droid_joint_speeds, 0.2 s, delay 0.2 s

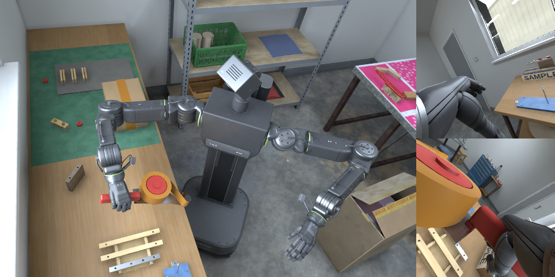R joints 84 67 -66 102 95 -66 -16, 542 -274 280, 16 -2 -99, 66 74 9, 0, tips -6 24 94, 19 30 68, 5 28 68, -6 22 65, -14 21 64. L joints 53 99 -51 127 78 -22 40, 479 306 288, 39 -41 -82, -89 6 -46, 81, tips 12 10 103, 18 -89 104, 3 -90 106, -11 -90 102, -23 -88 86. Torso joints 660. Base. Camera 1015 40 1336, -64 -10 -76, -29 95 12

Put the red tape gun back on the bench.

[0.00, 0.00, 0.00, 0.01, 0.00, 0.00, 0.00, 1.00, 0.000, 0.000, 0.000, 0.000, 0.000, 0.000, 0.000, 0.000, 0.000, 0.000, 0.000, 0.000, 0.000, 0.000, 0.000, 0.00, 0.00, 0.00, 0.00, 0.00, 0.00, 0.00, 0.00, 0.000, 0.000, 0.000, 0.000, 0.000, 0.000, 0.000, 0.000, 0.000, 0.000, 0.000, 0.000, 0.000, 0.000, 0.000, 0.000, 0.000, 0.000, 0.00]
